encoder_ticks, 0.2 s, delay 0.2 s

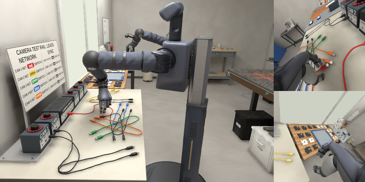R joints 100 72 -78 119 -114 97 -102, 497 -359 299, 4 6 -100, 82 -58 0, 33, tips 15 22 125, 24 71 125, 6 71 125, -10 40 66, -21 39 60. L joints 93 27 -119 98 -80 98 23, 431 201 43, 5 5 -100, 68 -73 0, 26, tips 15 -26 124, 24 -67 125, 7 -67 125, -10 -40 66, -21 -39 59. Torso joints 675. Base. Camera -194 1179 544, 35 -88 -31, -93 -38 1
3182,2869,1156,3404,755,3150,889,33,15,22,125,24,71,125,6,71,125,-10,40,66,-21,39,60,3106,2353,693,3163,1138,3158,2312,26,15,-26,124,24,-67,125,7,-67,125,-10,-40,66,-21,-39,59,675,0,0,2048

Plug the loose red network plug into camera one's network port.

3181,2869,1156,3404,755,3149,889,33,15,22,125,24,70,125,6,71,125,-10,40,67,-21,39,60,3086,2370,676,3179,1111,3136,2319,19,15,-29,124,24,-65,125,7,-65,125,-11,-40,66,-21,-39,59,675,0,0,2048
